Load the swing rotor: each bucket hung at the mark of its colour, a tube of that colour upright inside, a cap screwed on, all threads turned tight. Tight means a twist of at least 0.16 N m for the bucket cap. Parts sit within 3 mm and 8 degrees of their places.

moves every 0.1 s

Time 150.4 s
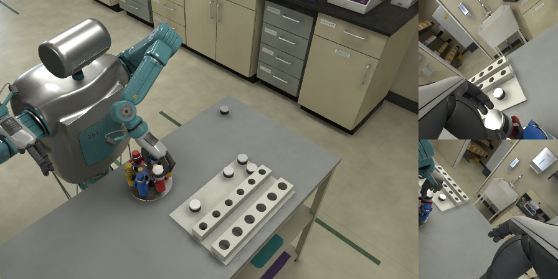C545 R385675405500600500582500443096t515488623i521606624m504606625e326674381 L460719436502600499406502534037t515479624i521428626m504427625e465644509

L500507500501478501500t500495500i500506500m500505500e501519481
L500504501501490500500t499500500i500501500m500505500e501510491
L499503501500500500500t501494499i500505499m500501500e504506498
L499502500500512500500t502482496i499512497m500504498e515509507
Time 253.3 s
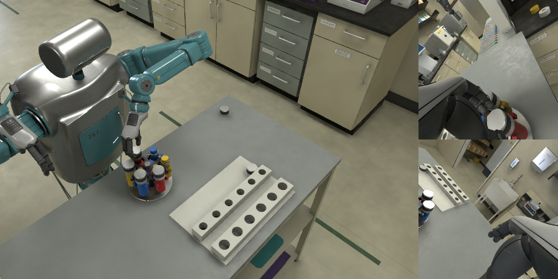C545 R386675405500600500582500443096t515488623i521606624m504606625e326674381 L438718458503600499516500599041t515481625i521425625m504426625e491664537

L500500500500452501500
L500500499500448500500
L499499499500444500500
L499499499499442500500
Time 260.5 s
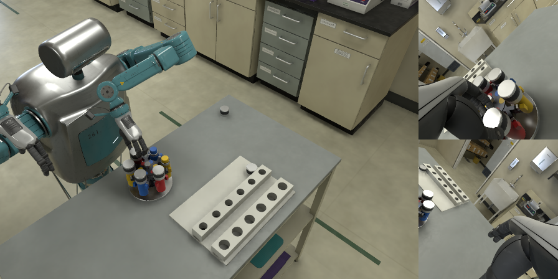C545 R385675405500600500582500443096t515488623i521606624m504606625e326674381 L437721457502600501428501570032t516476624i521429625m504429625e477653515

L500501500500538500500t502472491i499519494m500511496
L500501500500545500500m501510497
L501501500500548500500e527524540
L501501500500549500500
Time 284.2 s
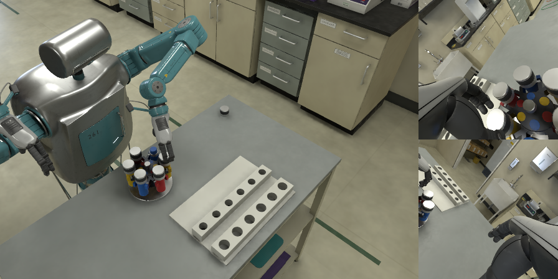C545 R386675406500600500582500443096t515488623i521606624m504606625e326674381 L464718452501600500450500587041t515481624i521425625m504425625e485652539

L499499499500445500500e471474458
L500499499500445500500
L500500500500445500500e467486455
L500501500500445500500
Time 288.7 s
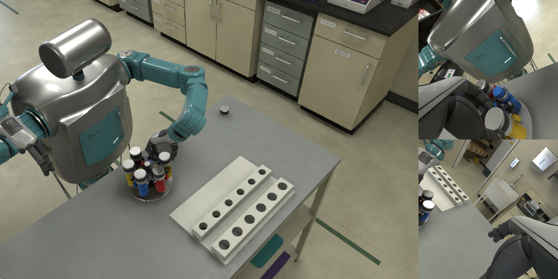C545 R385675405500600500582500443096t515488623i521606624m504606625e326674381 L464720451498600499598501480039t515480624i521426625m504426625e487684511

L500494501500465500500e515493533
L500496501500455500500e517493541
L501498501500449500500t500501500m500499500e516492546
L501499500500447500500i500499500
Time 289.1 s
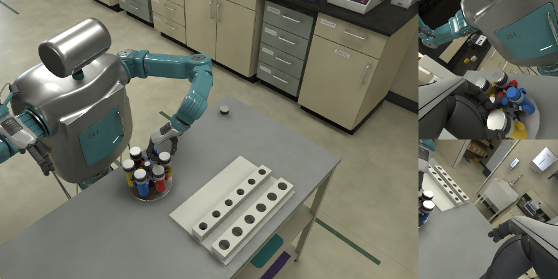C545 R386675405500600500582500443096t515488623i521606624m504606625e326674381 L464718451500600499592500540039t515480624i521426625m504426625e493681528

L500500500499447500500
L499499500499448501500e500472536
L499499501499451501500
L500500501499454500500e489460517
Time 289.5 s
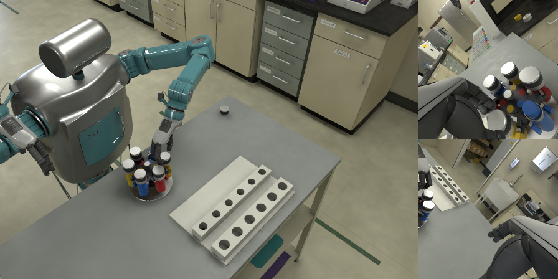C545 R385675406500600500582500443096t515488623i521606624m504606625e326674381 L464718452501600499539500592041t515481624i521425625m504426625e493670542

L500500500499456500500
L499499500500456501500
L499500500500455501500
L500500499500452500500e479469476
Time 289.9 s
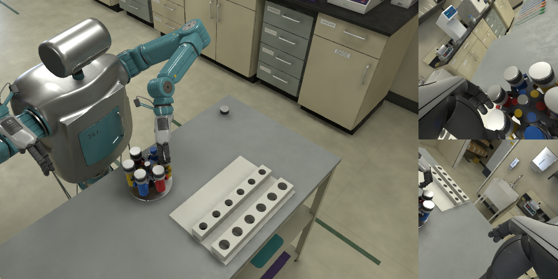C545 R386675405500600500582500443096t515488623i521606624m504606625e326674381 L464718452501600500476500597041t515481624i521425625m504426625e487656541

L500500499500448500500
L500499499500445500500
L500499499500445500500e468480455
L500500500500445500500
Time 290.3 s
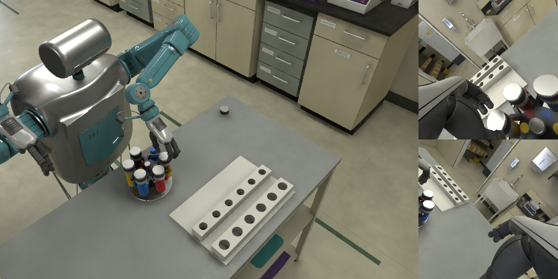C545 R386675405500600500582500443096t515488623i521606624m504606625e326674381 L464718451500600500415500552041t515481624i521425625m504426625e476645525

L499500500500445500500
L499502500501448500500e473500460
L499504500501453500500t500498500i500502500m500501500e484512464
L499505500501465500500t500495500i500505500m500504500e498521474
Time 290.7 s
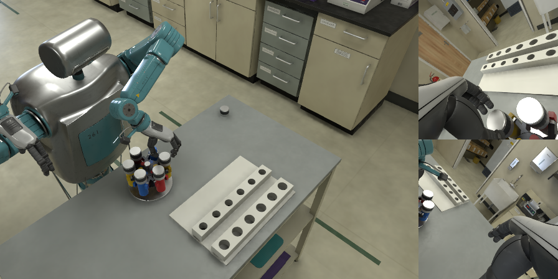C545 R385675405500600500582500443096t515488623i521606624m504606625e326674381 L464718452500600501402501479040t515481624i521426625m504426625e466646509

L499507500501478500500e505522483
L500506500500489500500t500496500i500505500m500504500e504514491
L499503500500497500500i500503499m501500500e504506499
L499501500500509500500t502486497i499509498m500503499e508505504
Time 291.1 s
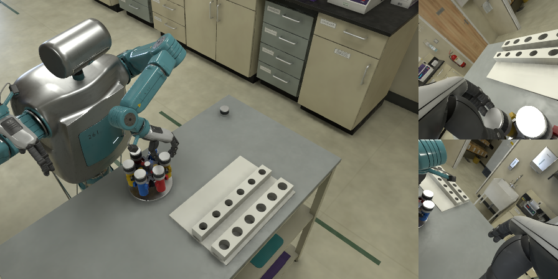C545 R385675405500600500582500443096t515488623i521606624m504606625e326674381 L464720452500600501409501459035t514479625i521429625m504429625e468652504

L500501500500521500500t503475493i499515496m500506498
L501501500500534501500t503472491i499518495m500508498
L500501500500544501500t503472491i499520494m501509497
L500501500500550500500t503473492m501508498
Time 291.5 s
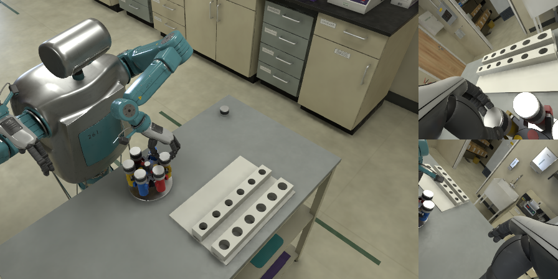C545 R385675405500600500582500443096t515488623i521606624m504606625e326674381 L464720452500600501400500504031t515476624i521429625m504430625e474652512

L500501500500552500500t502474492i500519495
L500501500500553500500t502475492i500518495m500507498
L500501500499553500500t502477493i500517496m500506498
L500501500499553501500t502478494i499515496e523521544
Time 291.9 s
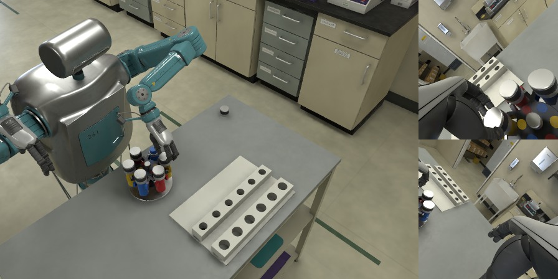C545 R385675406500600500583500444096t515488623i521606624m504606625e326674381 L463720452502600500431501573031t515476624i521429625m504431625e486658530

L501501500500552501500t502479494
L501501500500549501500t502480495i499514497m500505499
L501501500500546501500t501481495
L501501499500544501500
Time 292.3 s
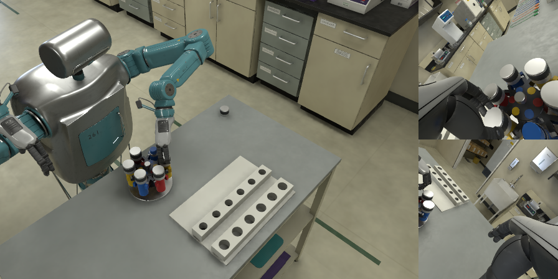C545 R385675406500600500582500443096t515488623i521606624m504606625e326674381 L464720452501600500497500600032t515476624i521428625m503430625e493667543

L501501499500543501500t501482495e506519500
L500501499500543501500
L500501499500546500500
L500501499500551500500
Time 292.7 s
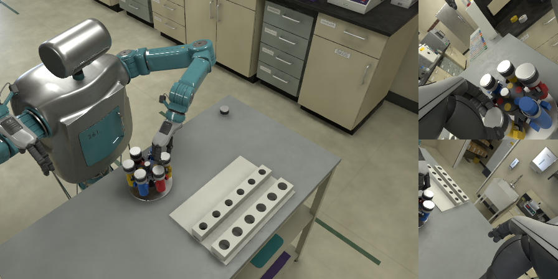C545 R385675406500600500582500443096t515488623i521606624m504606625e326674381 L464720452501600499558500581032t515476624i521429625m503431625e495677540

L500501499500553501500e496521461
L499501499500553501500
L499501499501551500500
L499501500501547500500e483502455
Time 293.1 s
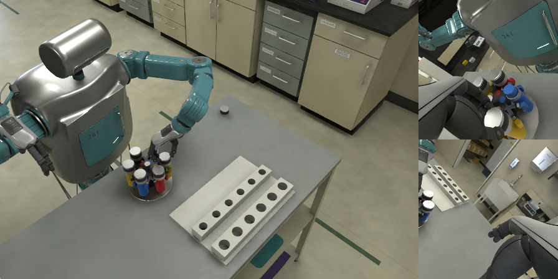C545 R386675406500600500582500443096t515488623i521606624m504606625e326674381 L464720451499600498598501519032t516476624i521429626m503431625e492684522

L499501500501539500500
L499501500501530500500t500486497i500511498m501504499
L499501500501517500500t500495499i500504499m500501499
Lt500501500i500499500m500499500
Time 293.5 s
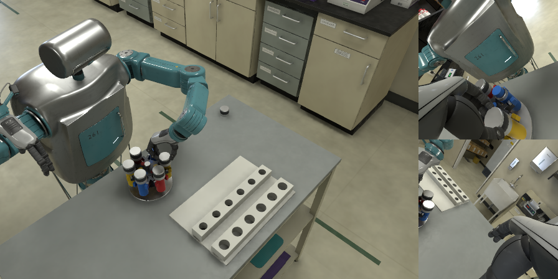C545 R385675405500600500582500443096t515488623i521606624m504606625e326674381 L464720451498600498597502475032t516477624i521429626m504430625e486684511

Lt500501500
Lt500501500i500498500m500498500
Lt500502500i500497500m500497500
Lm500497500
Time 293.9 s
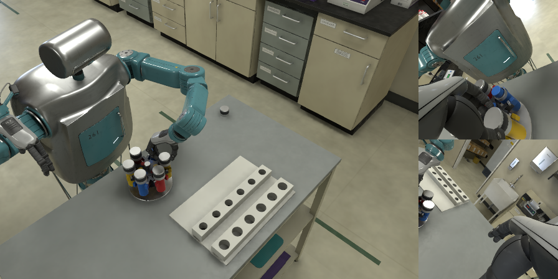C545 R385675405500600500582500443096t515488623i521606624m504606625e326674381 L464720451498600499597501475037t516479624i521426626m503428625e486684511

hold
hold
hold
L500497500500489500500
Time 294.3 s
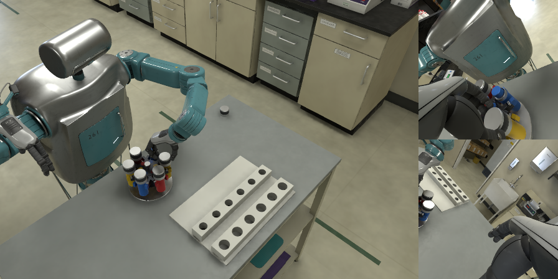C545 R385675405500600500582500443096t515488623i521606624m504606625e326674381 L464720451498600499597501476040t516481624i521424626m503426625e486684510

L500494500500476500500e511495522
L500493501500462500500e516494535
L500495501500452500500e518494545
L501498500500445500500m500499500e516492551
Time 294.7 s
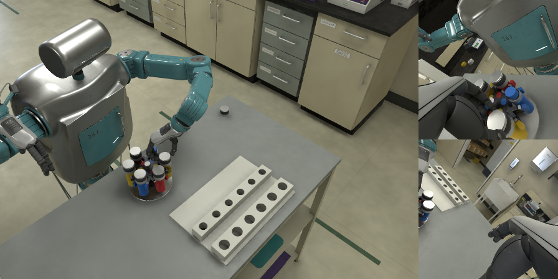C545 R385675405500600500582500443096t515488623i521606624m504606625e326674381 L464718451500600499594500535040t516481624i521424626m503426625e492682524

L501500500500442500500i500501500
L500499500499445501500e504478541
L499499501499450501500e497466532
L500500501499454501500m501500500
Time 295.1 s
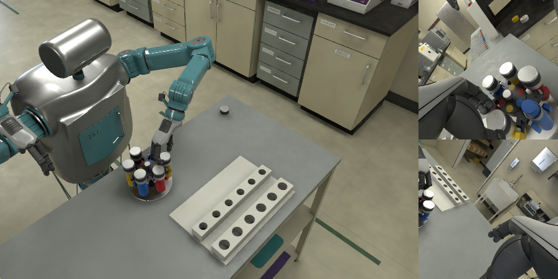C545 R385675406500600500582500443096t515488623i521606624m504606625e326674381 L464718452501600499542500591040t516481624i521425626m503425625e494672541

L500500500499456501500
L500500500500457500500
L499500500500456500500t499501500
L499500500500455500500e488479483
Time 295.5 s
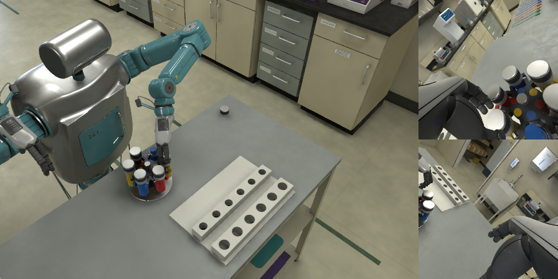C545 R385675405500600500582500443096t515488623i521606624m504606625e326674381 L464718452501600500479500598041t515481624i521425626m504425625e489658542

L500500500500453501500e491489475
L500500499500448501500
L500500499500443500500
L499499499500440499500e469481450
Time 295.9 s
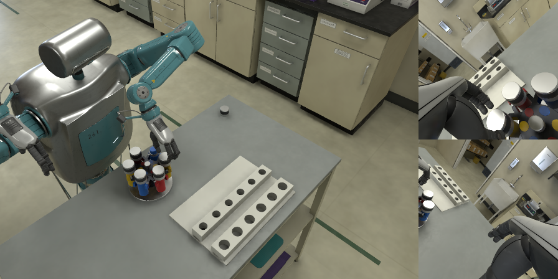C545 R386675405500600500582500443096t515488623i521606624m504606625e326674381 L464718452500600500417500555041t515481624i521425626m504425625e482652528

L499500500501441499500
L499502500501445500500e470494456
L499504500501451500500t500497500i500504500m500503500e472496464
L499506500501464500500t500495500i500506500m500504500
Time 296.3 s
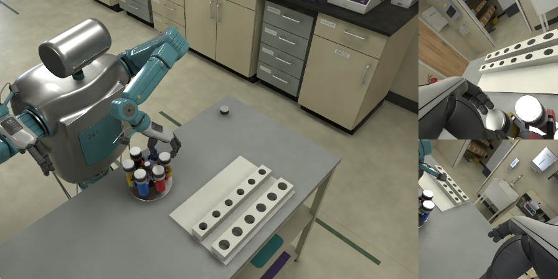C545 R385675405500600500582500443096t515488623i521606624m504606625e326674381 L464719451500600501402500483038t515480624i521427626m504427625e470648510

L499507500500478500500i500506500m500504500
L500505501500490500500t500501500i500500499m500504500e500508492
L500502501500500500500i500499499m500504500
L500501500500512500500m500505500
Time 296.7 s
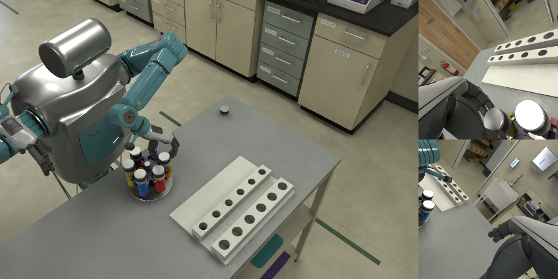C545 R386675405500600500582500443096t515488623i521606624m504606625e326674381 L464720452500600501404500473036t515481624i521428625m504431625e469651506

L500501500500525500500t501492499i500505500m500501500
L500500500500538500500t501483497i500511499m500502499
L500500500500548500500t501482496i500511498
L500500500500553500500t501482496i499513497m500505498
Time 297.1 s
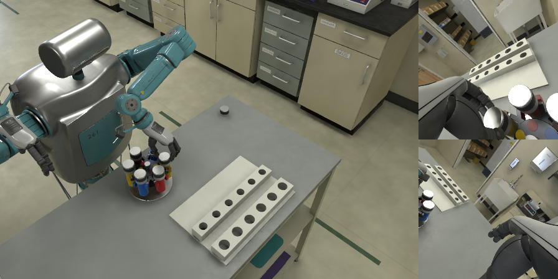C545 R385675405500600500583500443096t515488623i521606624m504606625e326674381 L464721452501600501405501531032t515477624i522429626m504431625e475650516

L500500500500555500500t501480495i499515496m500506498
L500500500500556501500t502477494i499517495m500507497
L500500500500555501500t502474492i499518494m500508497e525522545
L501500500499552500500t502473492i499519494
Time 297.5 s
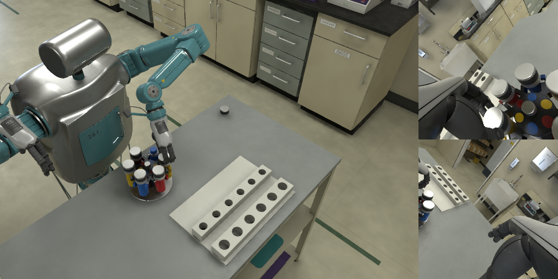C545 R386675405500600500583500444096t515488623i521606624m504606625e326674381 L464721452501600500457500590031t515477624i521430625m504432625e487658535

L501500500499549500500
L501500500500546501500
L501500499500543501500
L500500499499540500500e510533500
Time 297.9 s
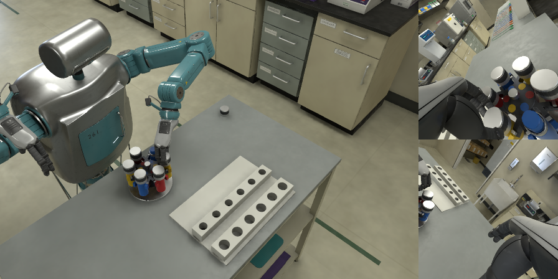C545 R386675405500600500582500443096t515488623i521606624m504606625e326674381 L464721452501600499522500598031t515477624i521430625m504432625e493668543

L500500500499535500500
L500500500499525501500
L499500499500513500500
L499500499500504500500
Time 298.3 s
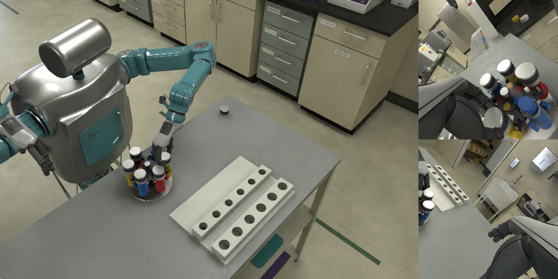C545 R386675406500600500582500443096t515488623i521606624m504606625e326674381 L464721452500600499550501587031t515477624i521430625m504432625e495677541

hold
hold
L500500499500511500500
L500500499500524500500
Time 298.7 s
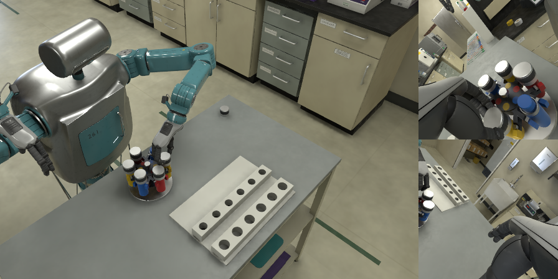C545 R385675406500600500582500443096t515488623i521606624m504606625e326674381 L464721452500600499559501581031t515477624i521430625m503432625e495679540

L499500499500533500500
L499500500500538500500
L499500500500538500500e494508469
L499500500500536500500
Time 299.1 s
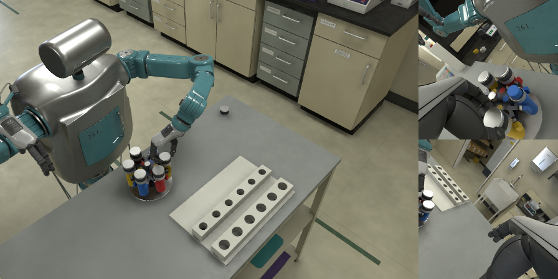C545 R386675405500600500582500443096t515488623i521606624m504606625e326674381 L464721451499600498591502540031t517477624i520429625m503433625e494684530

L499500500500531499500t499473492m501506498
L498500500500527500500
L499500501500522500500t495473491
L499500501501516500500
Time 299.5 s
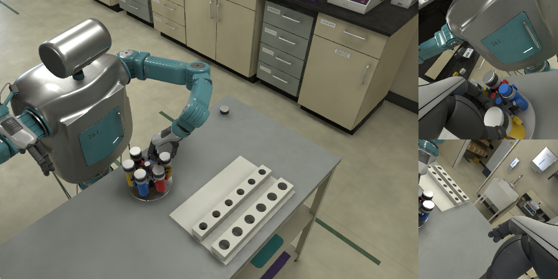C545 R386675405500600500582500443096t515488623i521606624m504606625e326674381 L464721451498600498600502506031t519477624i520429625m503433625e491686520

L499500501501510499500
Lt493474492
L499500501
Lt491474492i500520494
Lt494481494i500515496m501505498
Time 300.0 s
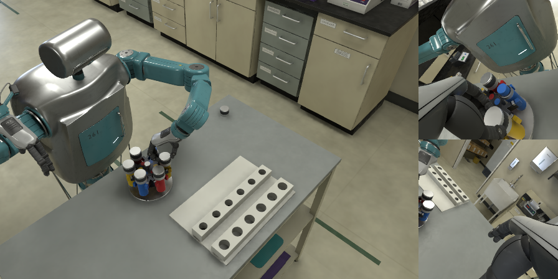C545 R386675405500600500582500443096t515488623i521606624m504606625e326674381 L464721451499600499600501502030t520477624i520429625m503433625e490686517

Lt497493499i500505499m500502500
Lt500501500i500499500m500499500
Lt500501500i500499500m500498500
Lt499501500i500498500m500498500
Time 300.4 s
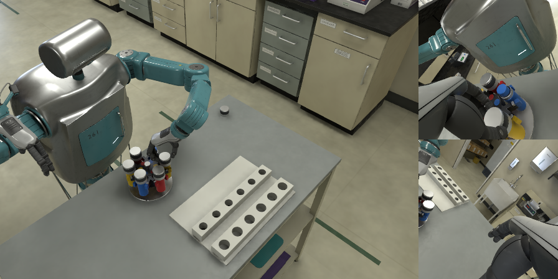C545 R385675405500600500582500443096t515488623i521606624m504606625e326674381 L464721451499600499600501501035t521479624i520428625m503431625e490686517

Lt499502500i500498500m500498500
Lt499503500i500496500m500497500
Lt500503500i500498500m500497500
Lt499502500m501496500
Lt497501500
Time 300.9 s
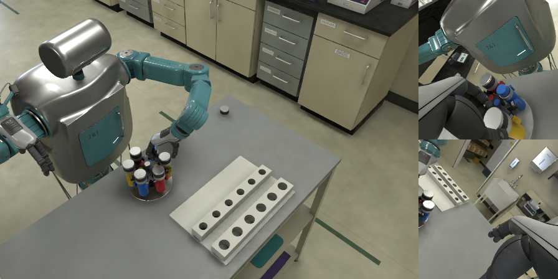C545 R385675405500600500582500443096t515488623i521606624m504606625e326674381 L464721451499600499600501500042t520482624i520424625m503426625e490686517

L500498500500499500500t496500500i501501500
L501489501500494500500e502491507
L504481504500486500500t498503500i501497500m501496500e505486515
L515484515500474500500i500497500e513491537
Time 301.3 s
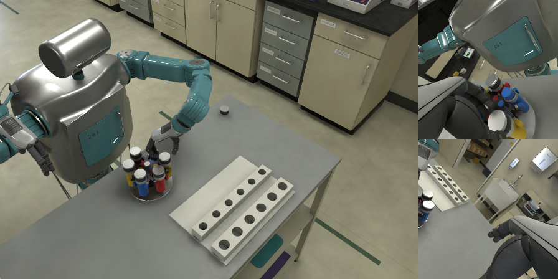C545 R385675405500600500582500443096t515488623i521606624m504606625e326674381 L465716453499600499599501515045t516484624i521423625m504423625e491683520

L526492526500463500500t499502500e517495558
L533500532500456501500e515499571
L533504534500453501500e508500574
L532508535500452500500e500499573
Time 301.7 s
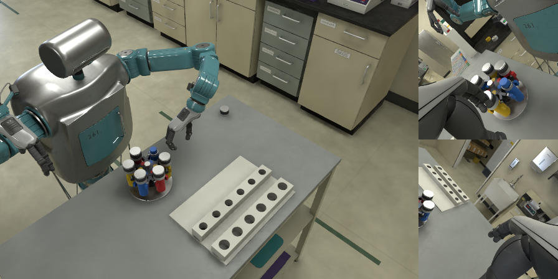C545 R386675405500600500583500443096t515488623i521606624m504606625e326674381 L478716466500600499569501572048t515485624i521422625m504421625e496682548

L532509535500452500500
L531510536500452501500
L529512537501452501500
L528512537501452500500
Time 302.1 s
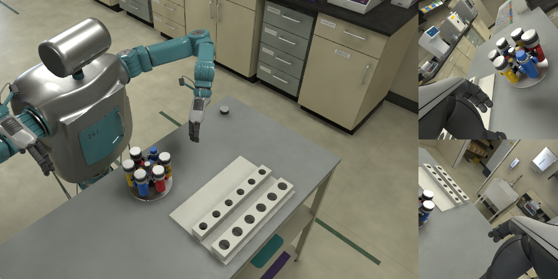C545 R386675405500600500583500443096t515488623i521606624m504606625e325674381 L491721482500600500506500600048t515485624i521422625m504421625e492682575

L526512538500452500500
L525512539500452501500
L524512539500451501500
L523513540501451500500
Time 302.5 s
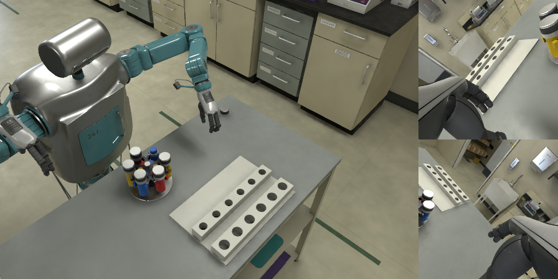C545 R386675405500600500582500443096t515488623i521606624m504606625e325674381 L502726499500600499439500579048t515485624i521422625m504421625e484685590

L521514541501451500500e490502516
L519514542501451500500
L518513542501451500500
L517514543501451500500
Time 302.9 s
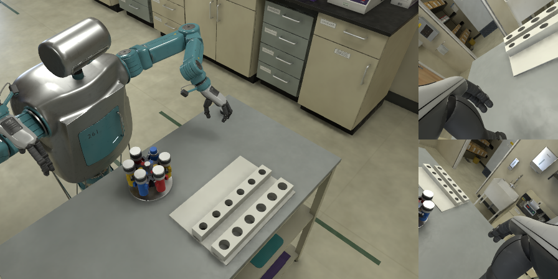C545 R385675405500600500582500443096t515488623i521606624m504606625e325674381 L510732517500600499402500519048t515485624i521422625m505421625e480686596

L515515544501451501500
L514515545501451501500
L513514544502452500500
L512514542502454500500
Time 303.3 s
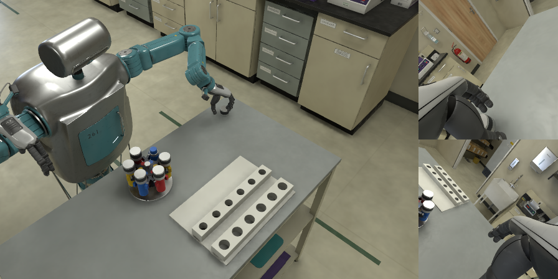C545 R385675405500600500582500443096t515488623i521606624m504606625e325674381 L515738536500600499413500451048t515485624i521422625m504421625e480689596

L510513538501458501500e503500496
L508511531501466501500
L506507523501475501500
L503504512501486500500
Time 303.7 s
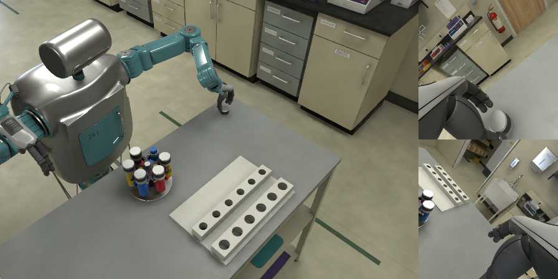C545 R386675405500600500582500443096t515488623i521606624m504606625e326674381 L518742548499600499443499418048t515485624i521422625m504421625e480689596

hold
L500500500
hold
L500502500
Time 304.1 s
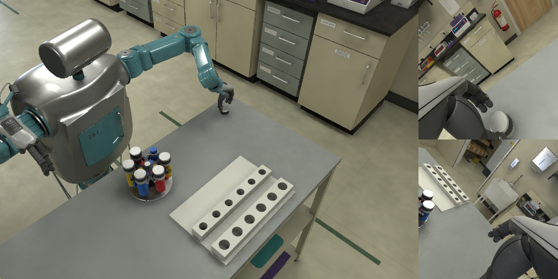C545 R386675405500600500582500443096t515488623i521606624m504606625e326674381 L519742548500600500444500417048t515485624i521422625m504421625e481689595

L499507500
L499513500t500497500i500503500m500503500
L500514500t500494500i500508500m500508500
L500510500i500505500m500510500
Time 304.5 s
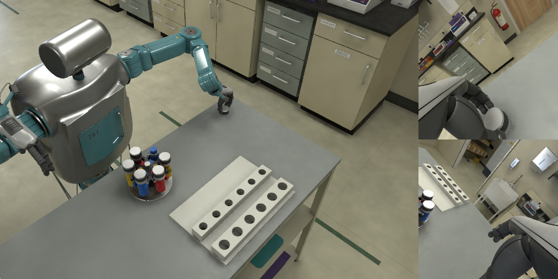C545 R386675405500600500582500443096t515488623i521606624m504606625e326674381 L518747548500600500444500417039t515481624i521427625m505427625e481690595

L500505500t500496500i500505500m500505500
Lt500496500i500502500m500504500
Lt500495499i500504499m500501499
Lt501484496i500510497m500505498
Lt501481495i500513497m500506498
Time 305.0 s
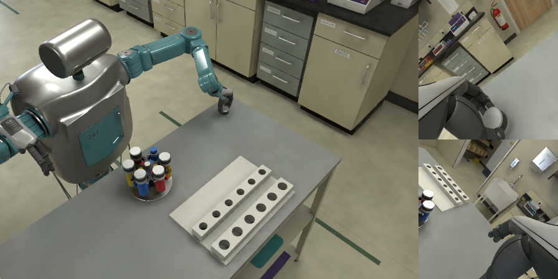C545 R386675405500600500582500443096t515488623i521606624m504606625e326674381 L518747548500600500444500417033t516478624i521430625m504430625e481691595

hold
L500499500t501481495i499513497m500507498
L499497499t501482496
L496491494
